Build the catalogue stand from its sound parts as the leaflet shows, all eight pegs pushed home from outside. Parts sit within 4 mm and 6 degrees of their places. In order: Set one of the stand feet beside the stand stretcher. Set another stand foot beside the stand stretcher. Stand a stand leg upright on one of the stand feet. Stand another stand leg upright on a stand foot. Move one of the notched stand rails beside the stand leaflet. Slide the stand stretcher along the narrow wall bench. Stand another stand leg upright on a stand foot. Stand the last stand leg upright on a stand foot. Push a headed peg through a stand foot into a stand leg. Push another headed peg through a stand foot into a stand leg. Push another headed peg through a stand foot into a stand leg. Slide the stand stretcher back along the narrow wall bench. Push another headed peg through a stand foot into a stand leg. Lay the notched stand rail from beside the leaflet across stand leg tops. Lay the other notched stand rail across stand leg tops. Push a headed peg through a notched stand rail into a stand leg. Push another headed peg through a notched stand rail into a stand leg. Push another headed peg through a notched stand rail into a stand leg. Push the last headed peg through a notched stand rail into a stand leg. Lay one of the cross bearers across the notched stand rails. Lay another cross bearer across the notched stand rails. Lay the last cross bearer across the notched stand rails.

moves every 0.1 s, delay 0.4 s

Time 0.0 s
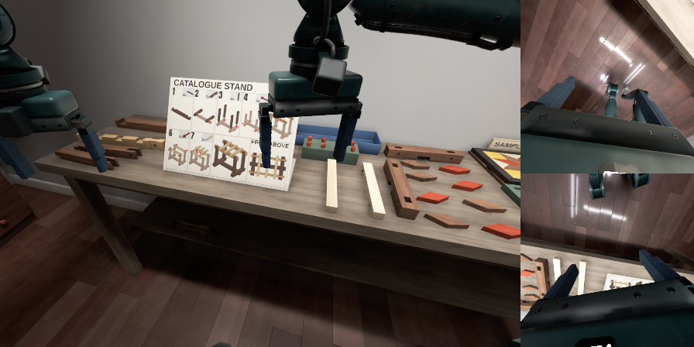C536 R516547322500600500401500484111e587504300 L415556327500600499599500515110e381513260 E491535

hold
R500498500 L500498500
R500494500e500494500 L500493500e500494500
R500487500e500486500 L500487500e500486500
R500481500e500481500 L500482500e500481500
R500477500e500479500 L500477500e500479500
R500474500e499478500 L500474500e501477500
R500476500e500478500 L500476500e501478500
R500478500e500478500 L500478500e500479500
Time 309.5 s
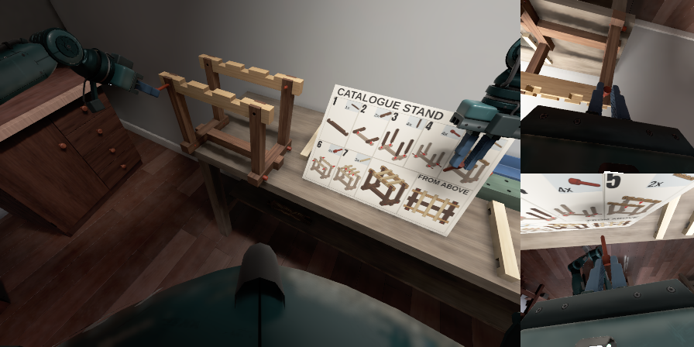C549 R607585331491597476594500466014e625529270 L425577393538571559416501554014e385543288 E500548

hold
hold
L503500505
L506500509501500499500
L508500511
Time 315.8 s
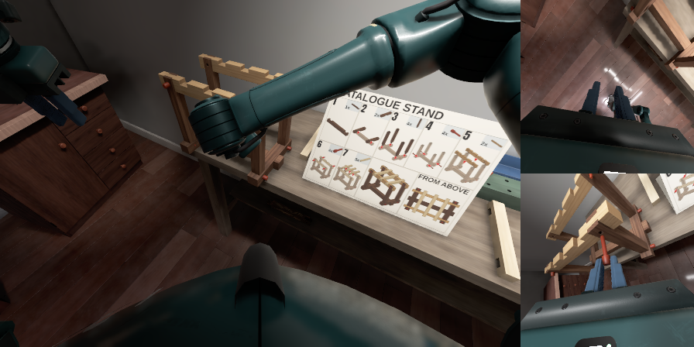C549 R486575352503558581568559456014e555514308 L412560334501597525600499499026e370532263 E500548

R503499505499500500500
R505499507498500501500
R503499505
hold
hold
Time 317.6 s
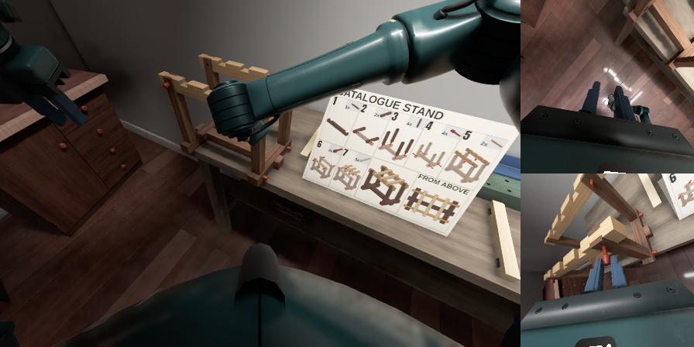C549 R490574359502561580567558454015e560515308 L412560334501597525600499499026e370532263 E500548

R501501501501500499500
R499501497
R498501497501500499500
hold
hold
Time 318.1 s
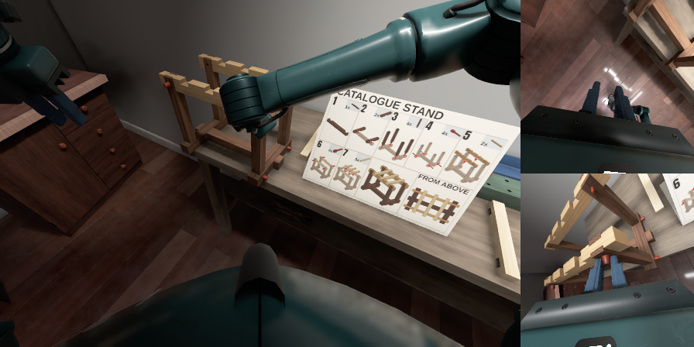C549 R493574364501561580567558454015e562515308 L412560334501597525600499499026e370532263 E500548

R500500500500500500513
hold
hold
hold
hold
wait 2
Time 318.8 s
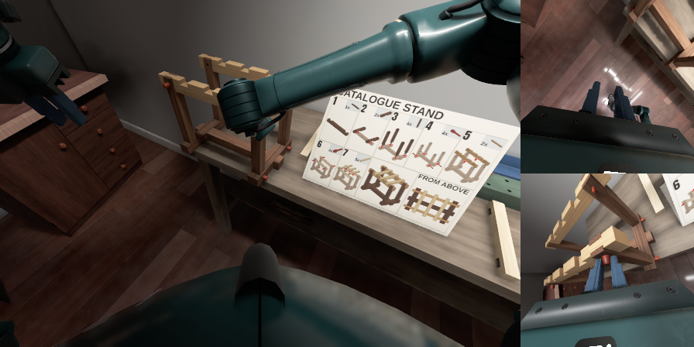C549 R493574363502559581568558455015e561515308 L412560334501597525600499499026e370532263 E500548

R499500498
R498499496
R497496491
R497493486
R497487481 L500500499
R497480479
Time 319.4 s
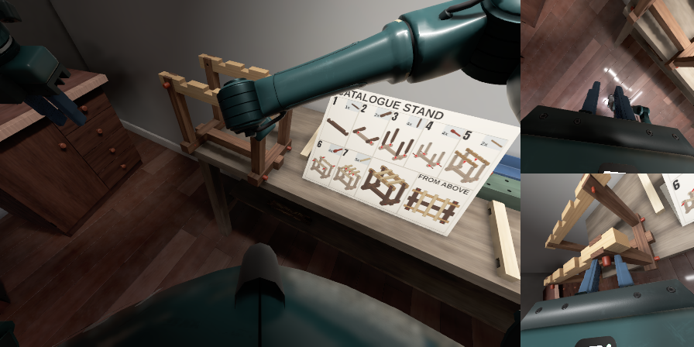C549 R493574362502559581568558455028e561515308 L412560334501597525600499499026e370532263 E500548

R498473482e502481493
R499468487499500500500e504479491
R500467494
R500470500
R499478502
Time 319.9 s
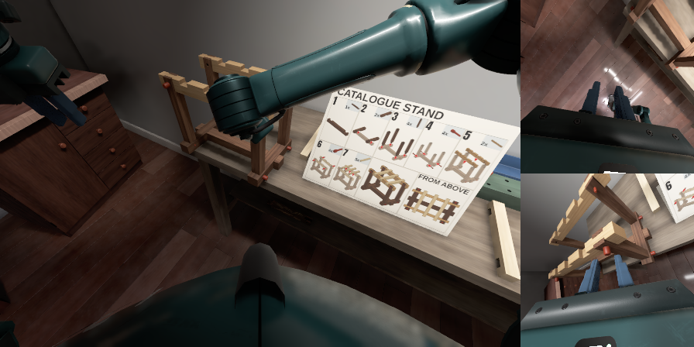C549 R491569354502559581568558455028e561511307 L412560334501597525600499499026e370532263 E500548

R498486502501500500500
R499493502
hold
hold
hold
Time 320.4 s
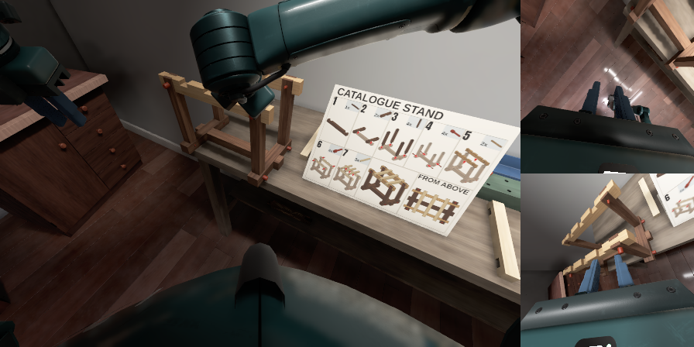C549 R491553351502560580568558455028e563503303 L412561334501597525600499499026e369532263 E500548

B503499497
B513495486
B527488471
B540482457
B548478449
B551477446
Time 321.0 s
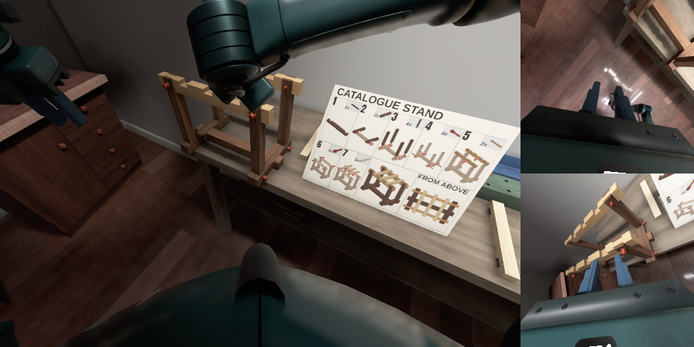C549 R491551351502559581568558456028e563502303 L412560334501597526600499499026e370532263 E500548

B549478447
B543481454
B532486466
B518492480
hold
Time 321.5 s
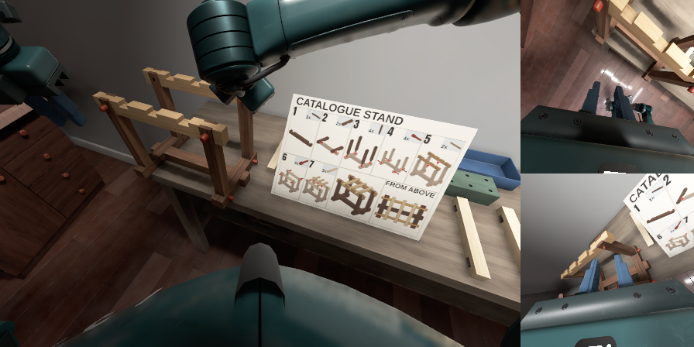C549 R491551351502559581568558455028e563502303 L412561334501597525600499499026e370532262 E500548

hold
hold
hold
hold
hold
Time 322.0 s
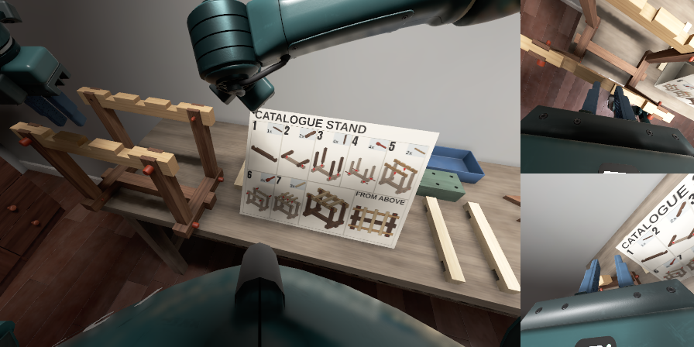C549 R491552351502559580568558455028e563502302 L412561334501597525600500500026e369532262 E500548

hold
R506499502499501500500
R515499506498502501500
R527498510496504503500
R538498513494506504500
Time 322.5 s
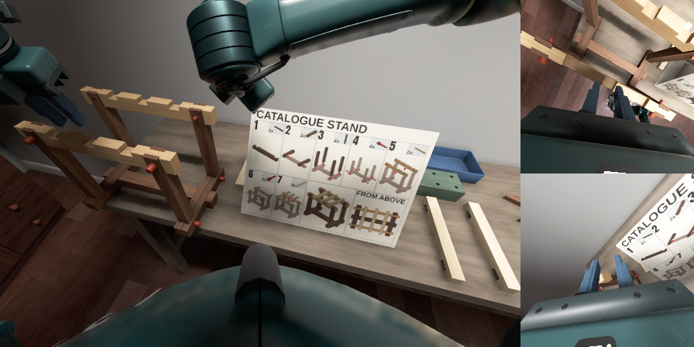C549 R491551351502559581568558456028e563502303 L412561334501597525600499499026e369532263 E500548

R547499515493507506500
R551500516492509508500e543507489
R553502515492510510500e542509487
R552504514492511512500e542513486
R551507513493512515500e540517485
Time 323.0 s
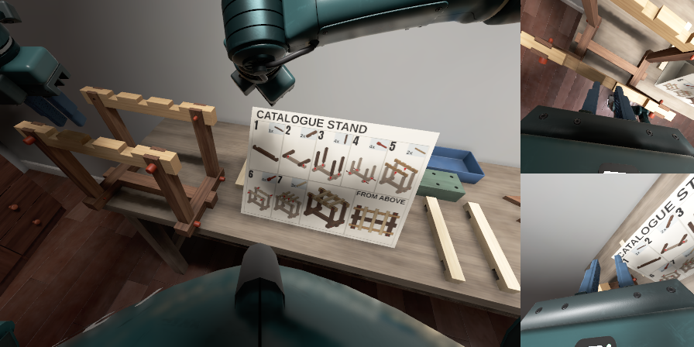C549 R502550355504564577563558448028e573504302 L412561334501597525600499499026e370532263 E500548

R551509512493513516500e538518483
R550511511493512516500e535519482
R549512511493512517500e532520481
R548514511493511517500e527519482
R548516512492511516500
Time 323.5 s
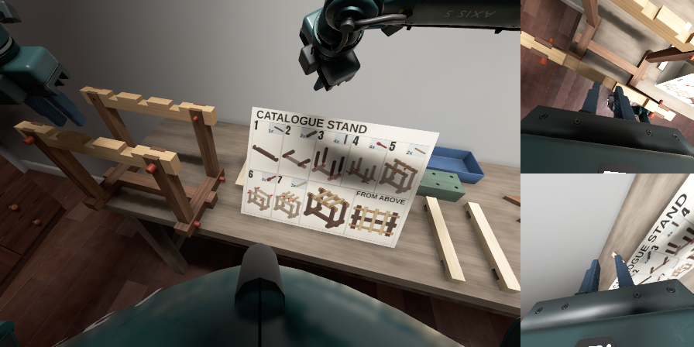C549 R530552364503575566539560430028e596510295 L412561334501597526600499499026e370532263 E500548

R548518512491510516500
R548521511491510516500
R548522510491510515500
R548524510490510515500
R547525509490510514500
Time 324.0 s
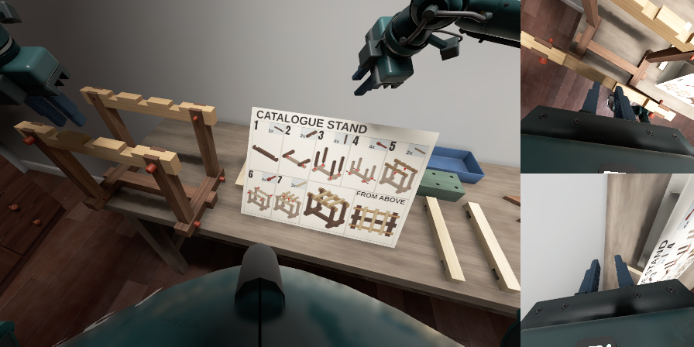C549 R557559370491583555504555417028e612521285 L412561334501597525600499499026e369532263 E500548

R546527506490511514500
R546527503491514514500
R546529500492516513500
R543531496494518514500
R540533492496521515500
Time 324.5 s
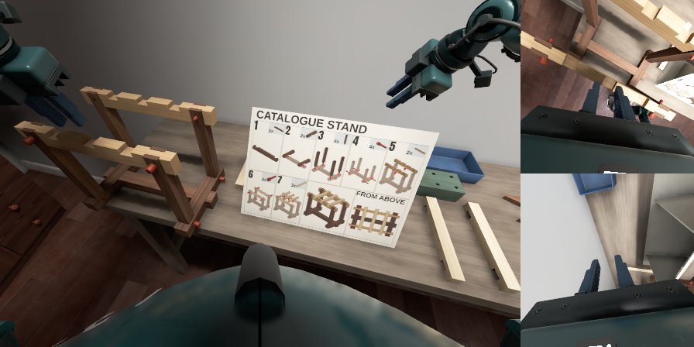C549 R583572376475588541474535410028e618530281 L412561334501597525600499499026e369532263 E500548

R536536488499522514500
R532538486502521513500
R528541486504519512500
R524542487506517511500
R517537489506513508500
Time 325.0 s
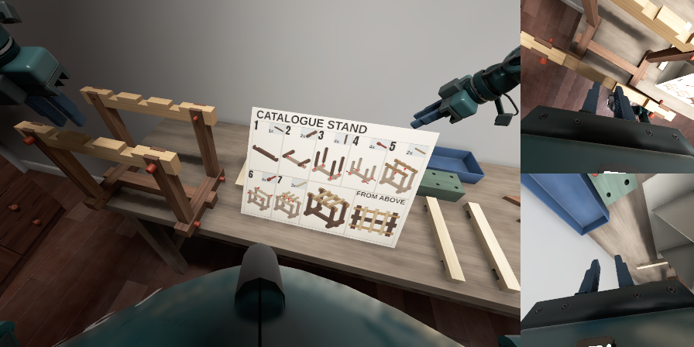C549 R607589375463584539440511421028e620539278 L412561334501597525600499499026e369532262 E500548

R511530492504509505500
R505519496502504502500
R503511498501501500500
R501505500
hold
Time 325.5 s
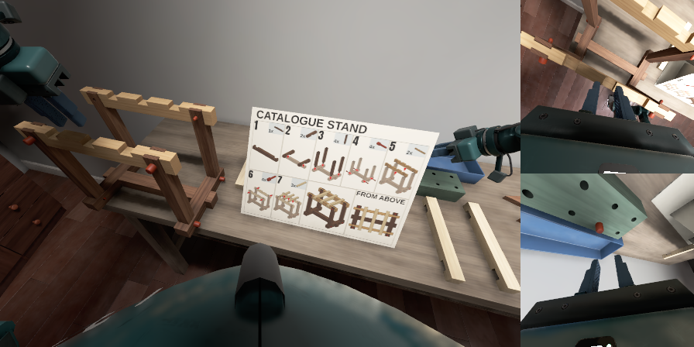C549 R621610368462572558416499445028e626549266 L412561334501597525600499499026e369532263 E500548

R499500500
hold
hold
R500504500
R499508500
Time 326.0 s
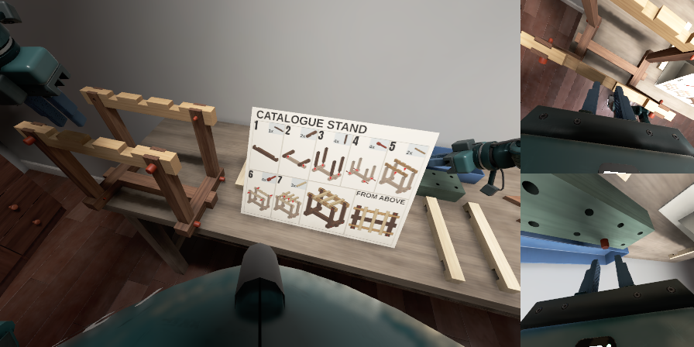C549 R623616367463570561414499449028e627552265 L412561334501597525600499499026e369532263 E500548

R499514500
R500516500
R500514500
R500508500
R500505500
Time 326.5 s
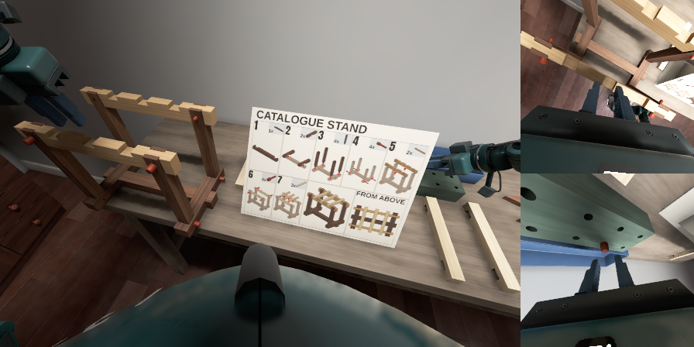C549 R622618367463570561414499449028e626552265 L412561334501597525600499499026e370532263 E500548

R500502500
hold
R500500500
hold
hold
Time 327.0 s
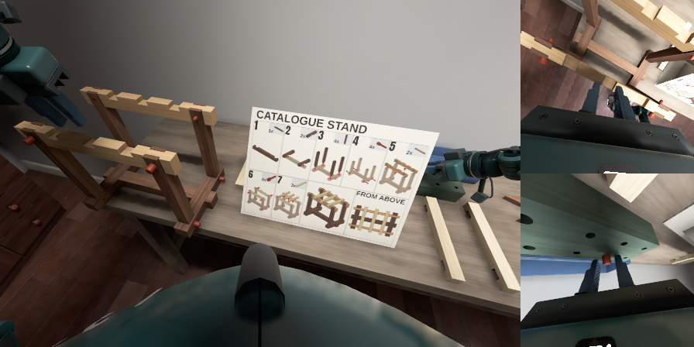C549 R622624367463570561414499449028e625555267 L412561334501597525600499499026e370532263 E500548

R500500500500500500473
hold
hold
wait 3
R500498500
R500495500
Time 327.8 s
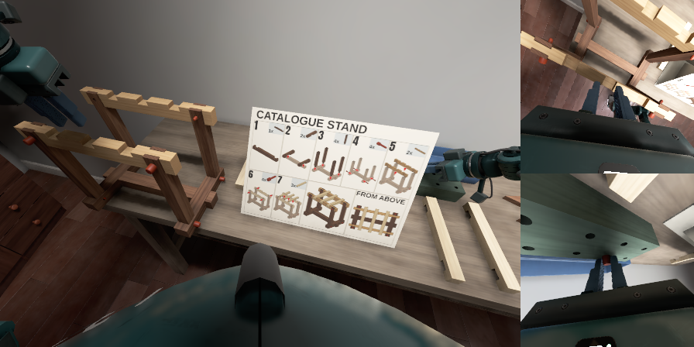C549 R622624367463570561414499449014e625556267 L412561334501597525600499499026e370532263 E500548

R500490500e502491497
R500484500e504489498
R500479500
R500474500
R500472500501497498500
R500474501502492495500
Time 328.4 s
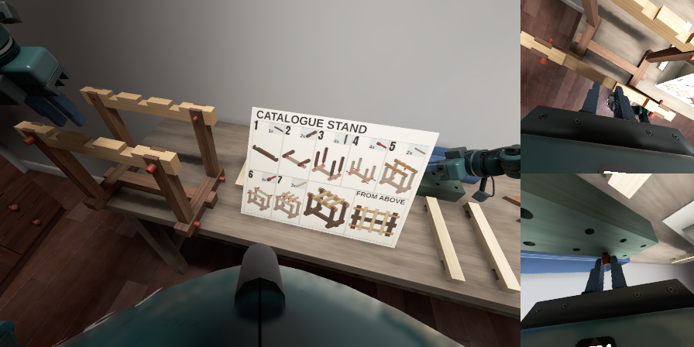C549 R622622367463570561414499449014e625554266 L412561334501597525600499499026e369532263 E500548

R499477502503485492500
R501480502505478487500
R501483502507474485500
R502483503508472484500
R503482503508471484500
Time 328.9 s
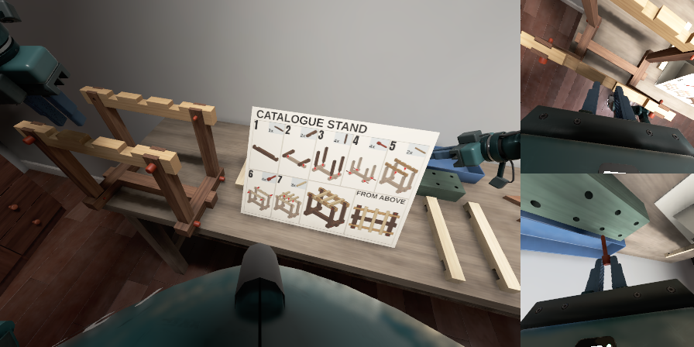C549 R622608367462571560417503444014e628548264 L412560334501597525600499499026e370532263 E500548

R503480504508470485500
R503478504508470485500
R504474505508471486500
R505469505508471486500
R504467505508471486500
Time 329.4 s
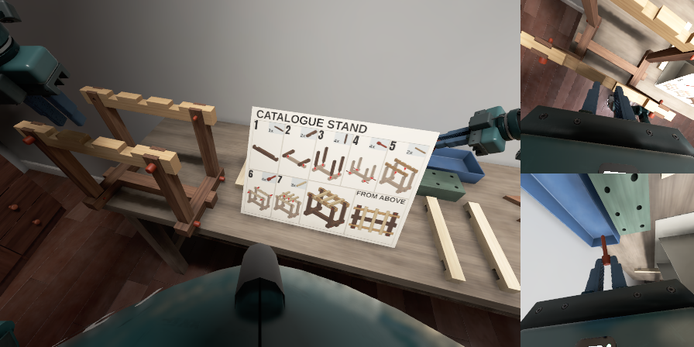C549 R623598368455575549457530415014e625546270 L412560334501597525600499499026e369532263 E500548

R501465503508471485500
R498466501508472485500
R494469499508472485500
R490474497508472485500
R491482496507478489500
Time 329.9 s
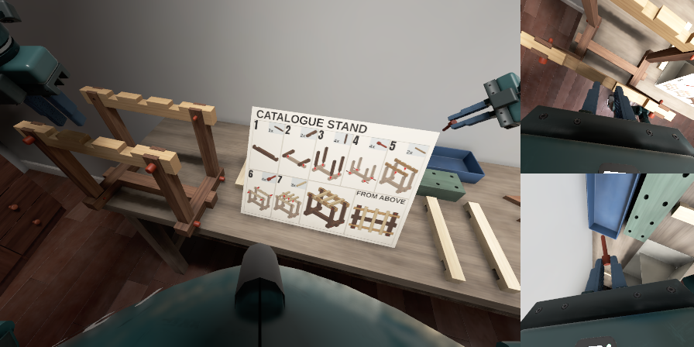C549 R625583370452580536517548414014e615540285 L412560334501597525600499499026e369532263 E500548

R496492497503490495500
R499499499501497499500
hold
hold
R492492497504489495500
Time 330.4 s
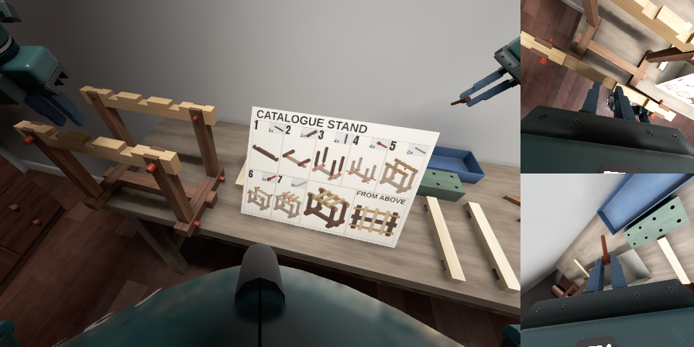C549 R622568369459587526567548443014e612531289 L412560334501597525600499499026e370532263 E500548

R484485492507476490500
R479484489508471488500
R476486487509470490500e513493482
R472488484509469492500
R469489482509470495500
